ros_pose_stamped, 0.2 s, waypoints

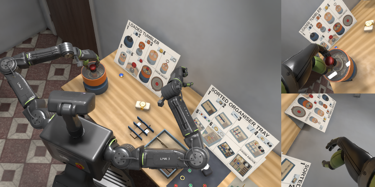R 499 -329 358, 64 -54 -55, 64 77 0, 46, tips 15 16 124, 24 77 125, 6 77 126, -10 40 66, -21 39 60. L 477 224 190, 4 -1 -100, -86 51 -4, 29, tips 15 -25 124, 23 -70 125, 6 -70 126, -9 -40 58, -21 -40 53. Base. Camera -410 -534 1522, 51 26 -82, 44 -90 -1
right_pose: {position: {x: 0.4994, y: -0.3287, z: 0.3575}, orientation: {x: 0.300, y: 0.826, z: -0.164, w: 0.448}}
right_gripper: {position: 0.0457}
right_thumb: {thumb_x: 0.0148, thumb_y: 0.0165, thumb_z: 0.1243}
right_index: {index_x: 0.0239, index_y: 0.0772, index_z: 0.1253}
right_middle: {middle_x: 0.0062, middle_y: 0.0771, middle_z: 0.1256}
right_ring: {ring_x: -0.0098, ring_y: 0.0404, ring_z: 0.0661}
right_little: {little_x: -0.0213, little_y: 0.0386, little_z: 0.0599}
left_pose: {position: {x: 0.4772, y: 0.2242, z: 0.1900}, orientation: {x: -0.492, y: 0.870, z: -0.014, w: 0.014}}
left_gripper: {position: 0.0294}
left_thumb: {thumb_x: 0.0150, thumb_y: -0.0253, thumb_z: 0.1242}
left_index: {index_x: 0.0233, index_y: -0.0697, index_z: 0.1252}
left_middle: {middle_x: 0.0062, middle_y: -0.0698, middle_z: 0.1258}
left_ring: {ring_x: -0.0094, ring_y: -0.0396, ring_z: 0.0581}
left_little: {little_x: -0.0211, little_y: -0.0395, little_z: 0.0527}
base: {forward: 0.0000, left: 0.0000, turn_left: 0.000}

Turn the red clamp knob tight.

right_pose: {position: {x: 0.4991, y: -0.3288, z: 0.3577}, orientation: {x: 0.301, y: 0.826, z: -0.163, w: 0.448}}
right_gripper: {position: 0.0454}
right_thumb: {thumb_x: 0.0154, thumb_y: 0.0163, thumb_z: 0.1251}
right_index: {index_x: 0.0239, index_y: 0.0777, index_z: 0.1253}
right_ring: {ring_x: -0.0098, ring_y: 0.0404, ring_z: 0.0659}
right_little: {little_x: -0.0209, little_y: 0.0391, little_z: 0.0595}
left_pose: {position: {x: 0.4768, y: 0.2246, z: 0.1908}, orientation: {x: -0.326, y: 0.945, z: -0.016, w: 0.011}}
left_gripper: {position: 0.0146}
left_thumb: {thumb_x: 0.0153, thumb_y: -0.0323, thumb_z: 0.1227}
left_index: {index_x: 0.0228, index_y: -0.0664, index_z: 0.1245}
left_middle: {middle_x: 0.0064, middle_y: -0.0633, middle_z: 0.1238}
left_ring: {ring_x: -0.0095, ring_y: -0.0404, ring_z: 0.0568}
left_little: {little_x: -0.0209, little_y: -0.0402, little_z: 0.0522}
base: {forward: 0.0000, left: 0.0001, turn_left: 0.000}
